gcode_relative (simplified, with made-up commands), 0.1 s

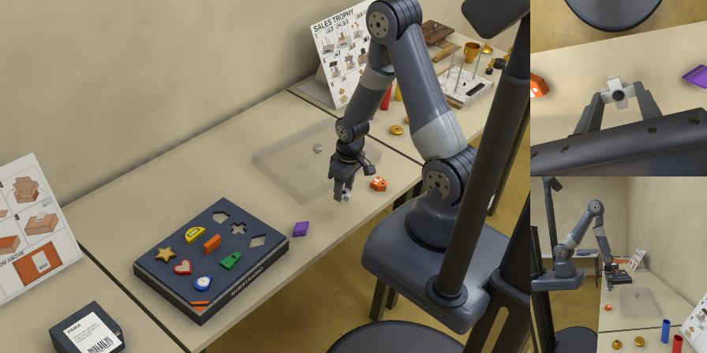R 372 -32 73, 0 0 -100, -13 99 -1, 45. Base. Camera -380 1050 1232, 53 -54 -65, -70 -71 2

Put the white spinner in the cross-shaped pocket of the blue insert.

G91 G1 X7.4 Y21.7 Z12.5 A0.4 B-0.2 C-0.6 S35.1
